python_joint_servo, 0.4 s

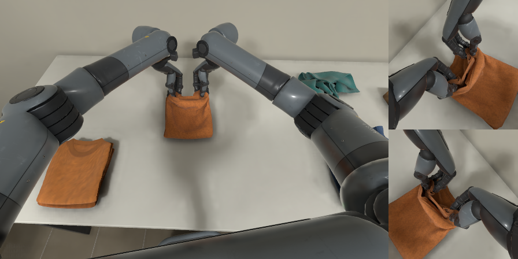R joints 51 33 -43 75 64 -82 28, 631 -119 873, -50 9 -86, 85 28 -46, 0, tips 15 43 121, 24 56 124, 6 58 124, -13 52 120. L joints 72 17 -64 51 83 -73 11, 638 -16 871, -50 8 -86, -69 56 45, 0, tips 16 -45 121, 24 -57 124, 6 -58 124, -13 -52 121. Torso joints 658. Base. Head -9 56. Camera 121 -11 1401, 55 -9 -83, -16 -99 0
right.servo_j([0.898, 0.582, -0.756, 1.306, 1.122, -1.431, 0.484])
right.gripper.move(0.000)
right.move_thumb(0.015, 0.043, 0.121)
right.move_index(0.024, 0.056, 0.124)
right.move_middle(0.006, 0.058, 0.124)
right.move_ring(-0.013, 0.052, 0.120)
left.servo_j([1.254, 0.303, -1.119, 0.888, 1.446, -1.275, 0.198])
left.gripper.move(0.000)
left.move_thumb(0.016, -0.045, 0.121)
left.move_index(0.024, -0.057, 0.124)
left.move_middle(0.006, -0.058, 0.124)
left.move_ring(-0.013, -0.052, 0.121)
torso.move(0.658)
base.move(0.000, 0.000, 0.000)
head.move(-0.157, 0.979)

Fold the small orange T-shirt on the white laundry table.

right.servo_j([0.903, 0.575, -0.760, 1.288, 1.119, -1.421, 0.476])
right.move_thumb(0.021, 0.069, 0.108)
right.move_index(0.022, 0.038, 0.116)
right.move_middle(0.006, 0.047, 0.119)
left.servo_j([1.262, 0.281, -1.119, 0.845, 1.449, -1.271, 0.177])
left.move_thumb(0.021, -0.069, 0.108)
left.move_index(0.023, -0.039, 0.116)
left.move_middle(0.006, -0.048, 0.120)
head.move(-0.156, 0.977)
